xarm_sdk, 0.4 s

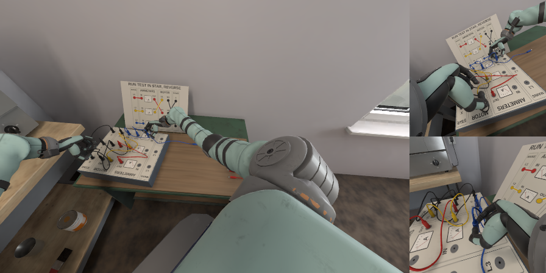R 622 -217 133, -7 77 -63, 100 5 -5, 3, tips 13 26 91, 16 46 92, 6 38 53. L 584 3 239, -26 -27 -93, -72 69 0, 11, tips 14 -22 90, 14 -57 92, 6 -36 62. Base. Head -46 46. Camera 87 -59 698, 42 -50 -75, -72 -69 5
right.set_servo_cartesian([622.4, -217.2, 133.4, -175.6, -50.7, 89.7])
right.set_gripper_position(33)
right.move_thumb(12.5, 26.1, 90.7)
right.move_index(15.5, 45.6, 92.1)
right.move_middle(5.8, 38.0, 52.9)
left.set_servo_cartesian([583.7, 2.8, 238.6, 179.9, -22.1, -133.9])
left.set_gripper_position(121)
left.move_thumb(14.1, -22.5, 90.3)
left.move_index(14.3, -56.5, 91.5)
left.move_middle(5.5, -36.5, 62.5)
base.move(0.0, 0.0, 0.0)
head.move(-46.4, 46.0)

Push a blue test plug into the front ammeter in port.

right.set_servo_cartesian([608.7, -192.0, 118.4, -171.2, -53.3, 96.8])
right.set_gripper_position(0)
right.move_thumb(13.5, 34.7, 86.4)
right.move_index(17.7, 37.1, 86.6)
right.move_middle(5.8, 38.1, 53.0)
left.set_servo_cartesian([583.8, 3.1, 238.5, 179.9, -22.1, -133.9])
left.set_gripper_position(119)
left.move_thumb(14.5, -22.1, 90.0)
left.move_index(13.9, -56.4, 91.5)
left.move_middle(5.5, -36.5, 62.6)
base.move(-0.1, -0.1, 0.0)
head.move(-46.3, 45.9)
